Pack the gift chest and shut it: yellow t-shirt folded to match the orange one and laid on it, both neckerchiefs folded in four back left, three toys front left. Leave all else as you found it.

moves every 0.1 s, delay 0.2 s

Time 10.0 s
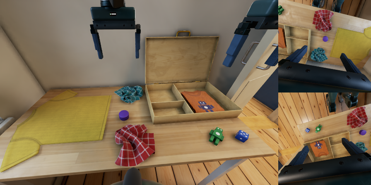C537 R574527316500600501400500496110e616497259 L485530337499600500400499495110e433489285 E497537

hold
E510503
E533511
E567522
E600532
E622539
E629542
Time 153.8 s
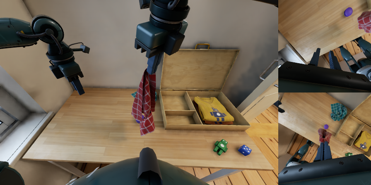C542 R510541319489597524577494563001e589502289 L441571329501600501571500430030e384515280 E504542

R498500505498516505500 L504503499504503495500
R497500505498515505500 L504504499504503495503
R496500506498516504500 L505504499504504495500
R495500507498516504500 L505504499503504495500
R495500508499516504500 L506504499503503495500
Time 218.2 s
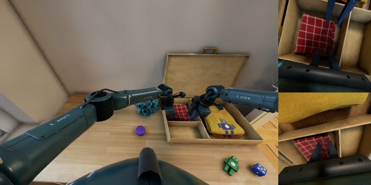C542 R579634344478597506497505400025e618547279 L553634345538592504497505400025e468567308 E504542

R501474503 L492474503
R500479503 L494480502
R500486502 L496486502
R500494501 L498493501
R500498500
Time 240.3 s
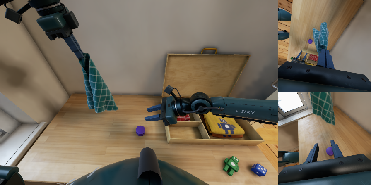C542 R510599321421557520525500597040e619550277 L449540341514598515481488598002e390519289 E504542

hold
hold
hold
hold
hold
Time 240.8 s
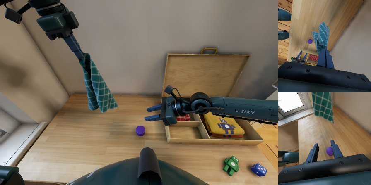C542 R510599321421557520525500597040e619550277 L449540341514598515481488598002e390519289 E504542

hold
hold
hold
hold
hold
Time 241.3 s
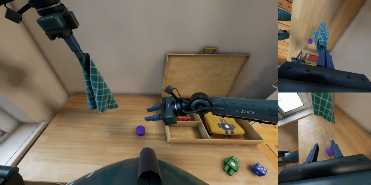C542 R510599321421557520525500597040e619550277 L449540341514598515481488598002e390519289 E504542

hold
hold
hold
hold
hold
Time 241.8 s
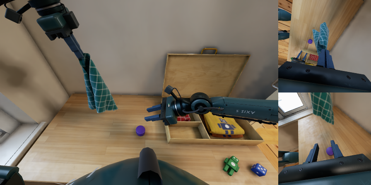C542 R510599321421557520525500597040e619550277 L449540341514598515481488598002e390519289 E504542

hold
hold
hold
hold
hold
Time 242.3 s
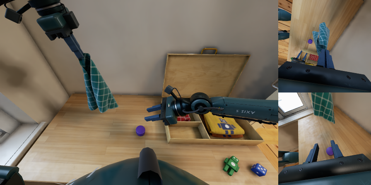C542 R510599321421557520525500597040e619550277 L449540341514598515481488598002e390519289 E504542

hold
hold
hold
hold
hold
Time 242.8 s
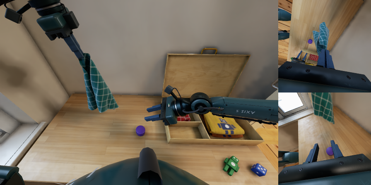C542 R510599321421557520525500597040e619550277 L449540341514598515481488598002e390519289 E504542

hold
hold
hold
hold
hold
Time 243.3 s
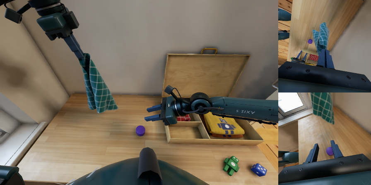C542 R510599321421557520525500597040e619550277 L449540341514598515481488598002e390519289 E504542

L499500496
L498501491
L496502484
L495503477
L493504471
L492506468e483504479
L491507465
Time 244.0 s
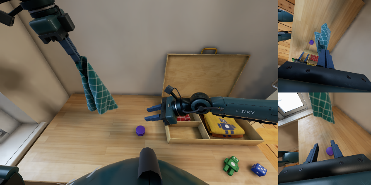C542 R510599321421557520525500597040e619550277 L447541335514598515481488597002e386520285 E504542

L491507463
L491508464
L491509466
L491509470
L492509475
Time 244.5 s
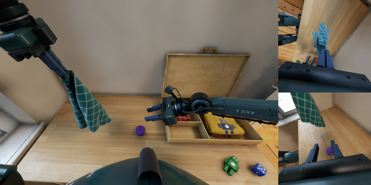C542 R510599321421557520525500597040e619550277 L443545317514598515481487597002e377524274 E504542

L494509482
L495510488
L496511497
L497513506
L498515513
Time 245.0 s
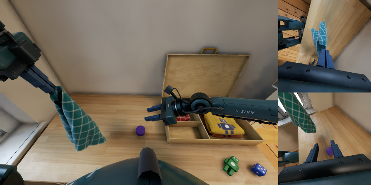C542 R510599321421557520525500597040e619550277 L439550305514598515481488597002e372529264 E504542

L498516517
L498517519
L499517521
L498517522500501500500
L498517522499501501500
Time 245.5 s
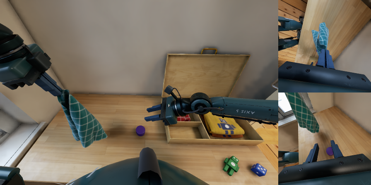C542 R510599321421557520525500597040e619550277 L438558311514598515481488597002e372532265 E504542

L498518523499502502500
L498518524
L497518526500502501500e505500511
L497518527500502501500e506498512
L497518528500502502500
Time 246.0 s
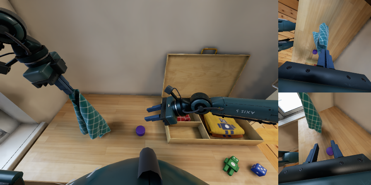C542 R510599321421557520525500597040e619550277 L437567323513598513484489598002e374533270 E504542

L497519528499501502500
L497519528499501501500
L497519527500502501500
L497519526500502502500
L497519525
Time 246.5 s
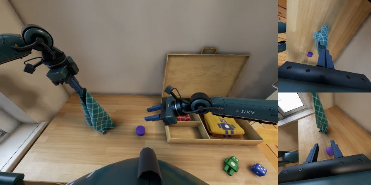C542 R510599321421557520525500597040e619550277 L435577338511599510487491599002e378533278 E504542

L497520525500501501500
L497522525
L497523526
L497524527
L497525527
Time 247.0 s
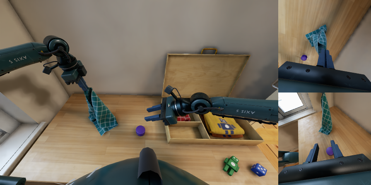C542 R510599321421557520525500597040e619550277 L434588352510599509490492599002e384536287 E504542

L496525527
L496524525
L497522524
L498519520
L498516517
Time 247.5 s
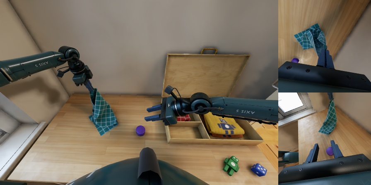C542 R510599321421557520525500597040e619550277 L432601366510599509490492599002e391541295 E504542

L498512512
L499507508501500500500
hold
L500501501
hold
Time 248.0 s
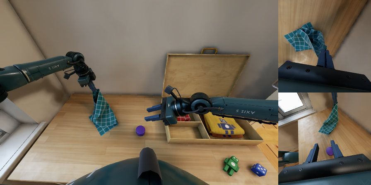C542 R510599321421557520525500597040e619550277 L431609374510599509490492599002e397545300 E504542

hold
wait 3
L501500500
L502500500 B500502500
L504500500 B500504500
L505500500 B499505500
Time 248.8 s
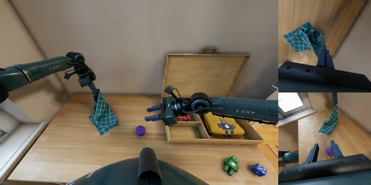C542 R510599321421557520525500597040e619550277 L431609374510599510490491599002e397545300 E504542

L507500500 B499507500
L509499500 B499509500
L510500500 B500510500
L510501500 B499511500
L513500500e506496505 B499513499
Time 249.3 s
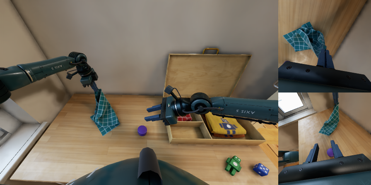C542 R510599321421557520525500597040e619550278 L435609374510599510490491599002e398545301 E504542

L514500500 B499514499
L514500501 B499515500
L515500501 B499515500
L516499500 B499516500
L516499500 B498516500
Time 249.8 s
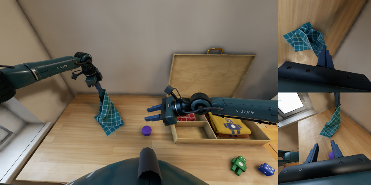C542 R510599321421557520525500597040e619550277 L441609374510599510490491599002e401544303 E504542

L517500500 B498517500
L517500500 B499517499
L516500501 B499517499
L516501501 B499516500
L515500500 B498515500
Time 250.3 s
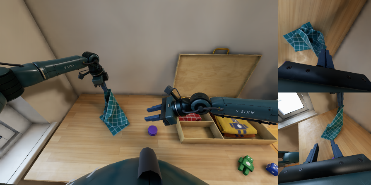C542 R510599321421557520525500597040e619550278 L450609374510599510490491599002e406544306 E504542

L515500500 B499515500
L514500500 B499514500
L512500500 B499513500
L512500500 B499512500
L511499500 B499511499
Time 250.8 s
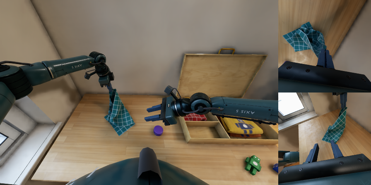C542 R510599321421557520525500597040e619550277 L458609374510599510490491599002e410544308 E504542

L508500501 B499509499
L507500500 B499507500
L506500500 B500505500
L504500500 B500504500
hold
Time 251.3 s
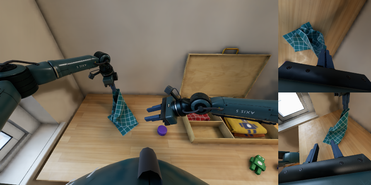C542 R510599321421557520525500597040e619550277 L463609374510599510490491599002e413545309 E504542

L501500500
hold
hold
hold
hold
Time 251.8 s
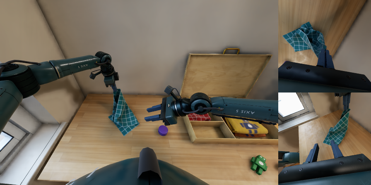C542 R510599321421557520525500597040e619550278 L464609374510599510490491599002e414545310 E504542

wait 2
R498503501498504496500
R495506501495508492497
R490509503495510491500
R487513505495511491500
R483517508495511491500
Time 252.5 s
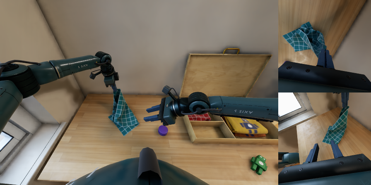C542 R509600321425562523530502595037e617548280 L464609374510599510490491599002e414545310 E504542

R480520509495511490497
R477522509495511490500
R476523509495511491500e461510525
R475525510494511491500
R474525510494511491497
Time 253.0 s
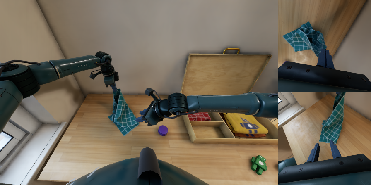C542 R500609325442576529549503587034e603553292 L464609374510599510490491599002e414545310 E504542

R474523510495510491500
R475522510495510491500
R477520510495510490500
R478518509495510491500
R479515510496509493500
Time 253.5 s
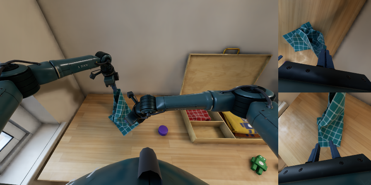C542 R486622331461587530565503576031e580558303 L464609374510599510490491599002e414545310 E504542

R480513511496508495500
R479512511496508497500
R479512512496508497500
R480512512496508497500
R482510511496508497500
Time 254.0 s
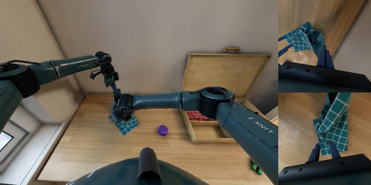C542 R475630336477593527577500564031e559562305 L464609374510599510490491599002e414545310 E504542

R486507508496507497500
R491504505497507497500
R496502502
hold
R500500501500500500500
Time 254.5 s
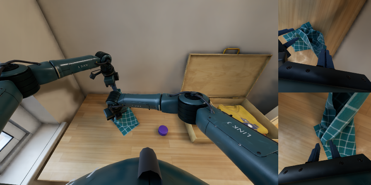C542 R467635341486596522585500552031e542564302 L464609374510599510490491599002e414545310 E504542

hold
R500500500
hold
R500502503
R498505505
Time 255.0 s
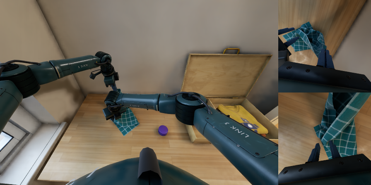C542 R466635341487597522586500551031e541564302 L464609374510599510490491599002e414545310 E504542

R497507506
R497509506
R498509504
R500509501
R500510500
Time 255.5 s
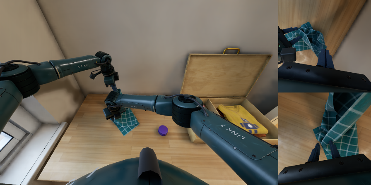C542 R465638344487597522586500552031e538566301 L464609374510599510490491599002e414545310 E504542

R500511500
R500511500
R500510500
R500509500
R500508500
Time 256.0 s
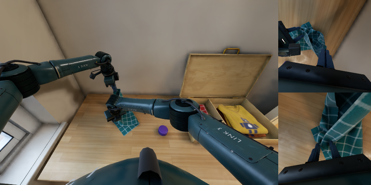C542 R465644344487597522586500551031e537569299 L464609374510599510490491599002e414545310 E504542

R500506500500500500497
R500504500
hold
hold
hold
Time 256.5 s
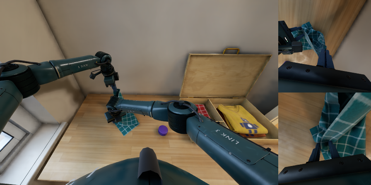C542 R465646344487597523586499552028e535570298 L464609374510599510490491599002e414545310 E504542

hold
R500500499
R500498499499501500497
R501497500
R501497501500500501493
R502499502
R502500502500500500490
R502500501
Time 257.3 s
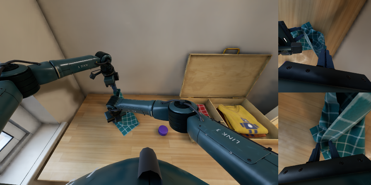C542 R466645344487597522586500551028e536570299 L464609374510599510490491599002e414545310 E504542

R501500501500500500496
R502500501
R502500501500500500496
R502500501
R502500501500500500494
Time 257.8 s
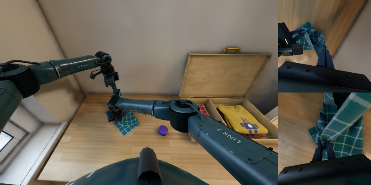C542 R466645345487597522586500551014e537570299 L464609374510599510490491599002e414545310 E504542

R502500501500500500494
R502500501
R501500501
hold
hold
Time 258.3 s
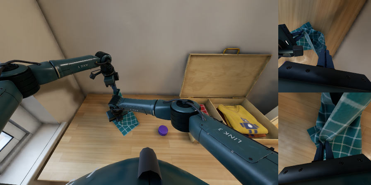C542 R468645345487597522586500551008e538570299 L464609374510599510490491599002e414545310 E504542

R500499500
R501497500
R502493499
R503488499
R504483499
R505480498
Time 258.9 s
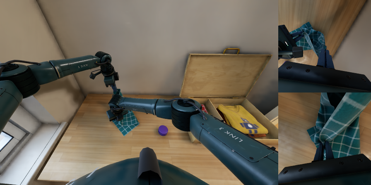C542 R468644345487597522586500551008e539569300 L464609374510599510490491599002e414545310 E504542

R506479498
R505479498
R505481498
R503485499
R502491499
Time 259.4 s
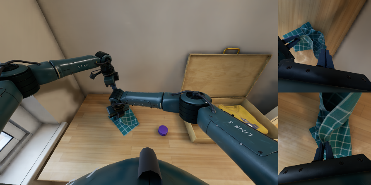C542 R471634344487597522586500551008e545564303 L464609374510599510490491599002e414545310 E504542

R501495500
hold
R500500500
hold
hold
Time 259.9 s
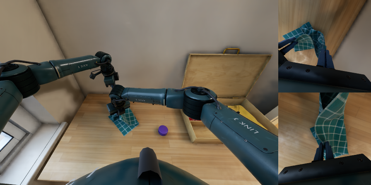C542 R472629344487597522586500551008e547561304 L464609374510599510490491599002e414545310 E504542

hold
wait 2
R503497500501496500500 L499498499
R507493500501492500500 L499496499
R514487500501491501500 L498493498
R518483500501491501500 L496491496
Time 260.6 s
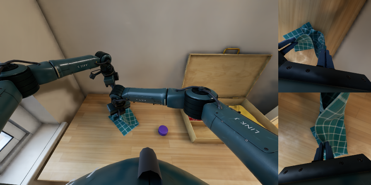C542 R472628344486596523584499554008e548561304 L464609374510599510490491599002e414544309 E504542

R523478501501491501500 L494488495
R526474500500491500500 L494486494
R529471501501491500500 L494484494
R529470501501491500500 L494482494
R528470501501491501500 L494482493
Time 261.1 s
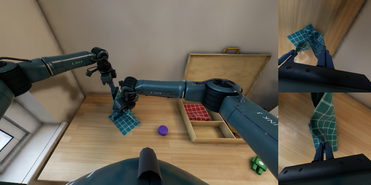C542 R484617344481596521574499568008e562555306 L462603372510599510490491599002e410542308 E504542

R526470501500491501500 L494482493
R523473501500491500500e524484496 L495483493
R520474501501491500500e520484496 L495484493
R516476501501492500500 L495484493499501498500
R514476502501493501500 L496483493498502497500
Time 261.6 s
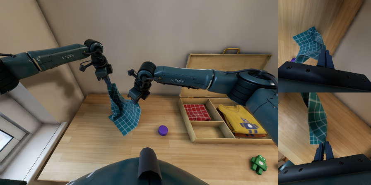C542 R497602344477595520561499579008e578547305 L458593368510599510490491599002e405538305 E504542

R513475503501492501500 L496482492498503497500
R512475502500492501500 L496481491499503497500
R512474502500492501500 L496480491499503497500
R512474503501493500500 L496479491499503497500
R512474504501493500500 L496478490498503497500
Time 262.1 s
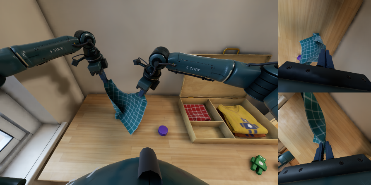C542 R504589345472594518549498587008e586541302 L456584364515599508494493600002e401535302 E504542

R511474503501492501500 L496478489498502497500
R510474503500492501500 L496479490499502497500
R510475503500492501500 L496479490499503497500
R509476503501492501500 L496481491498503497500
R508478503501492501500 L497482491498503497500
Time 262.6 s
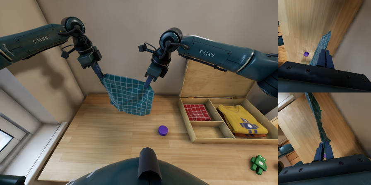C542 R510575347469594515536497593008e591536300 L454572359521598505498496600002e397532299 E504542

R508481503501493500500 L497483492499503497500
R507483502501493500500 L496485493499502497500
R507486502501493500500 L496488495498502497500
R507488502500493500500 L495490496498502497500
R506492502501493500500 L496493497499502497500
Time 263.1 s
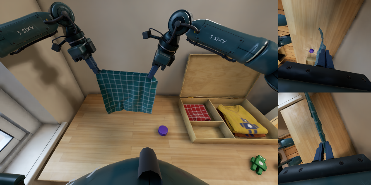C542 R514564348465593512522496597008e592533299 L453563354527596501504498600002e394530296 E504542

R504495501501493500500 L496496498499502498500
R504498501500496500500
L497500501
hold
hold
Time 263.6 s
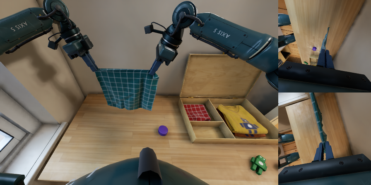C542 R515560348463592509511495599008e592532299 L453561353531595498508500600002e393530296 E504542

hold
hold
hold
L496501501
hold
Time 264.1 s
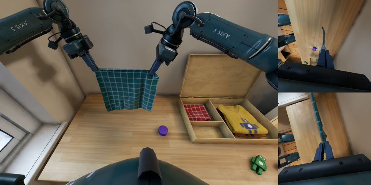C542 R515560348463592509511495599008e592532299 L453560353531595498508500600002e393529296 E504542

hold
hold
hold
hold
hold
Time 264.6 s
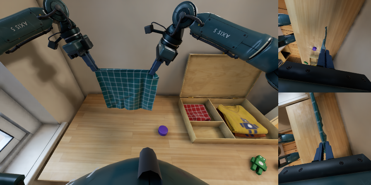C542 R515560348463592509511495599008e592532299 L453560353532595498508500600002e393529296 E504542

hold
hold
hold
hold
hold
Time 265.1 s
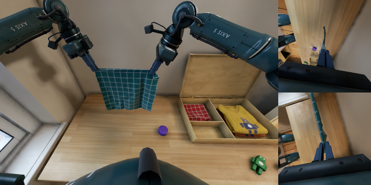C542 R515560348463592509511495599008e592532299 L453560353532595498508500600002e393529296 E504542

hold
R501501501 L499501501
R499501501 L501501501
hold
hold
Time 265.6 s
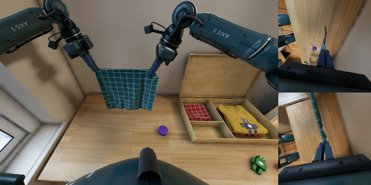C542 R515561348463593509511495599002e592532299 L453561353531595498507500600002e393529296 E504542

L500500500500500500500
hold
hold
R499500500
L499500500
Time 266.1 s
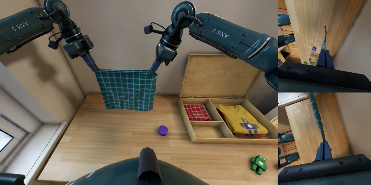C542 R515561349463593509512495599002e592532299 L453561353531595498507500600002e394529296 E504542

R498500500 L498500500 B500498500
R497500500 L497500500 B500496500
R495500500 L496500501 B500495500
R494500500 L494500501 B500494500
R492500500 L491500500 B500492500
